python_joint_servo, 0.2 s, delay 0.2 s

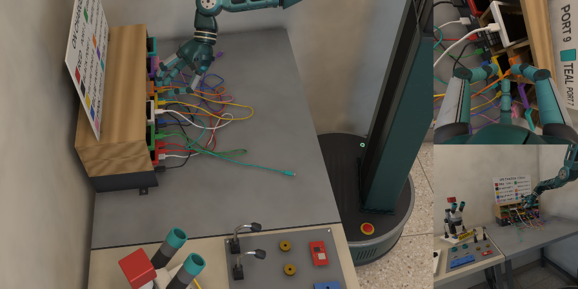R joints -9 15 70 43 -75 16, 564 193 160, 69 39 -61, 69 -61 40, 26, tips 0 -24 151, 17 10 153, -18 10 151. Torso joints 835. Base. Camera 245 1081 1058, 13 -61 -78, -99 -14 -6
arm.servo_j([-0.162, 0.255, 1.224, 0.757, -1.304, 0.275])
arm.gripper.move(0.026)
arm.move_thumb(0.000, -0.024, 0.151)
arm.move_index(0.017, 0.010, 0.153)
arm.move_middle(-0.018, 0.010, 0.151)
torso.move(0.835)
base.move(0.000, 0.000, 0.000)

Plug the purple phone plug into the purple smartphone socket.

arm.servo_j([-0.162, 0.224, 1.283, 0.752, -1.324, 0.294])
arm.gripper.move(0.022)
arm.move_thumb(0.000, -0.020, 0.153)
arm.move_index(0.016, 0.010, 0.153)
arm.move_middle(-0.017, 0.010, 0.152)
